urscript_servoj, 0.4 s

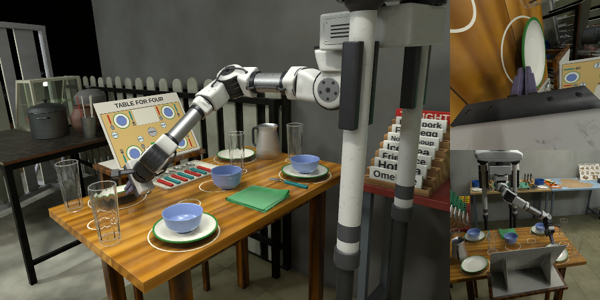R joints 0 95 -122 95 -143 72 27, 795 344 797, 78 2 -62, 62 1 78, 3. Torso joints 635. Base. Camera -231 838 1216, 71 -65 -27, -68 -73 -5
servoj([-0.0040, 1.6497, -2.1261, 1.6500, -2.5002, 1.2494, 0.4729])
rq_move(247)
set_torso([0.635])
set_base([0.000, 0.000, 0.0000])

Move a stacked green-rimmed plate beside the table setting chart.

servoj([-0.0238, 1.5967, -2.1587, 1.6076, -2.5491, 1.2393, 0.5004])
rq_move(217)
set_base([0.000, 0.000, 0.0005])
